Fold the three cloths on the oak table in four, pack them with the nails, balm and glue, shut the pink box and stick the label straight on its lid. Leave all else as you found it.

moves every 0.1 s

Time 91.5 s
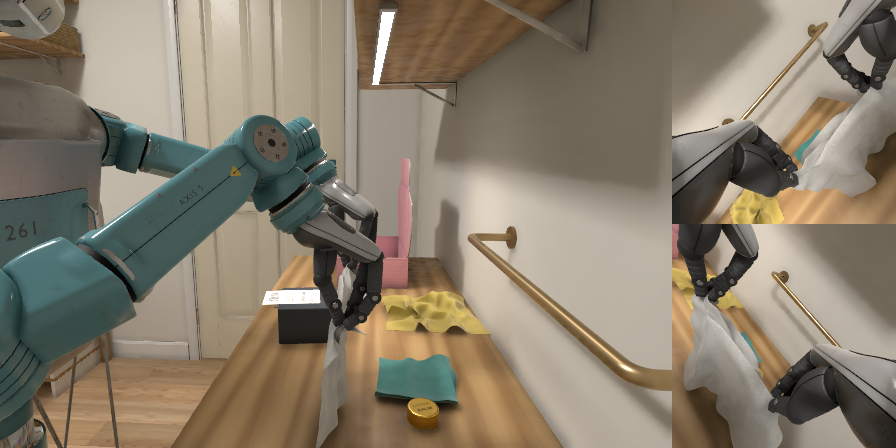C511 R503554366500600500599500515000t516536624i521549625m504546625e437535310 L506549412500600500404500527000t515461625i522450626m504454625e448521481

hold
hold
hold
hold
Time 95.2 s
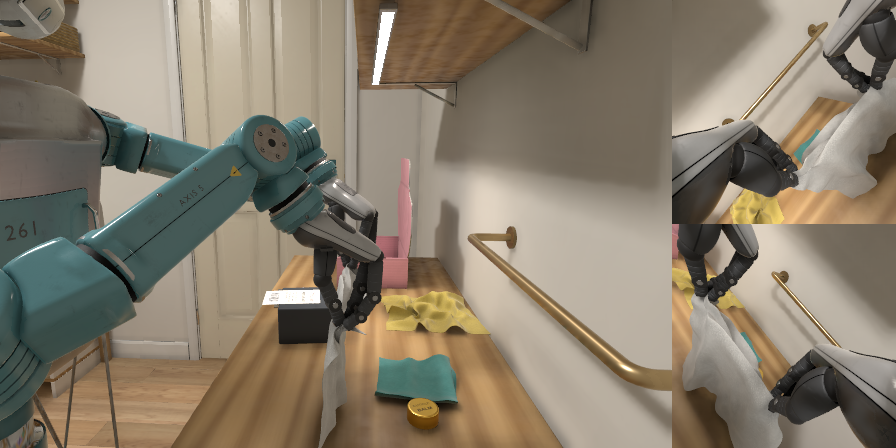C511 R503554366500600500599500515000t516536624i521549625m504546625e437535310 L506549412500600500404500527000t515461625i522450626m504454625e448521481

R502498500 L502491501
R503497499 L503489501
R503496499 L504488500
R503497499 L504487500
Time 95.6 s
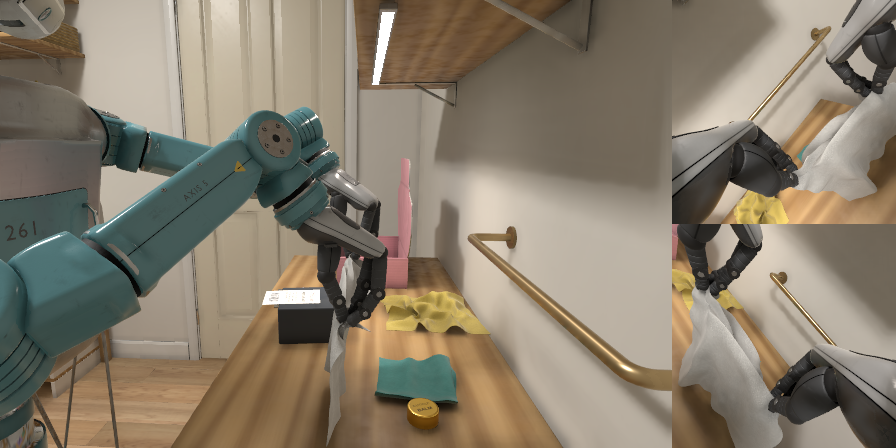C511 R504552366500600500599500515000t516536624i521549625m504546625e438534310 L507545412500600500404500527000t515461625i522450626m504454625e449518480

R503497499 L503487500
R504497500 L503487501
R504497500 L504487501
R503497499 L504487501
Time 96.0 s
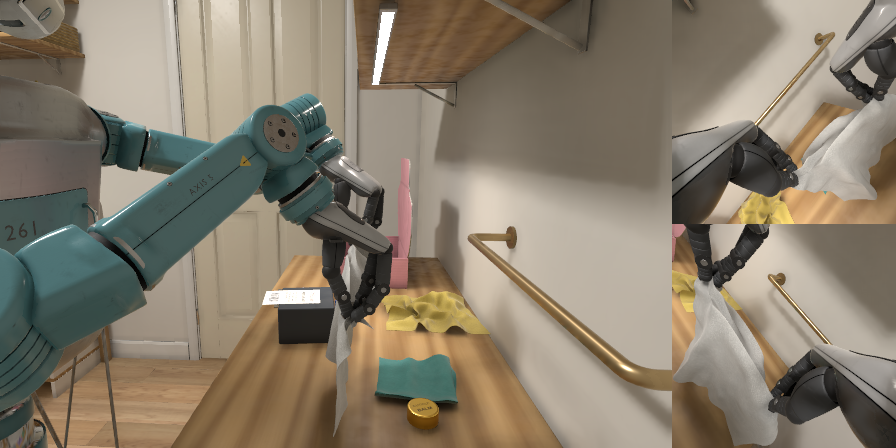C511 R506551366500600500599500515000t516536624i521549625m504544624e439532311 L509539412500600500404500527000t515461625i522450626m504454625e451516479

R503497499 L503488500
R502498499 L503490501
R502499499 L502492501
L502494501e501493501
